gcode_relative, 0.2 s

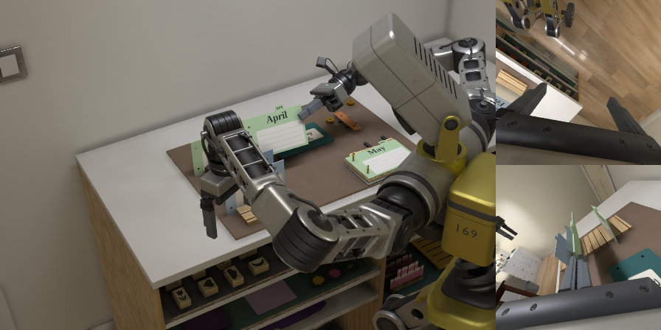R 495 -160 150, 31 90 -30, 80 -42 -42, 1. L 323 360 245, 0 0 -100, 0 100 0, 110. Base. Camera -407 1191 1172, 51 -63 -59, -80 -60 -5

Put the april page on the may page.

T1 G91 G1 X-15.2 Y-34.0 Z-0.1 A3.3 B7.3 C-0.3 S0.0
